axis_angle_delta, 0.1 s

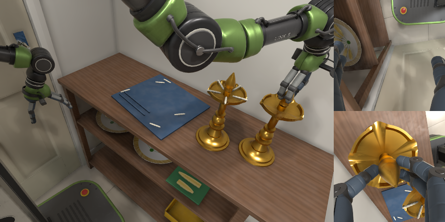R 667 -476 1101, -19 -1 -98, -97 15 18, 25, tips 0 -23 145, 12 18 146, -12 19 146. L 159 205 842, 17 -3 -98, -97 17 -17, 126, tips 0 75 145, 12 -74 147, -12 -74 147. Base. Camera 31 -569 1466, 55 51 -67, 72 -69 7

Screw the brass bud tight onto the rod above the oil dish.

right position: 0.0 0.0 0.0; rotation: -0.09 -0.12 -0.99 2.2; gripper: 1.1; thumb: 0.0 1.0 -0.3; index: 0.0 -0.7 -0.2; middle: 0.0 -0.8 -0.3
left position: 0.0 0.0 0.0; rotation: -0.99 0.15 0.00 0.1
base: 0.0 0.0 0.0
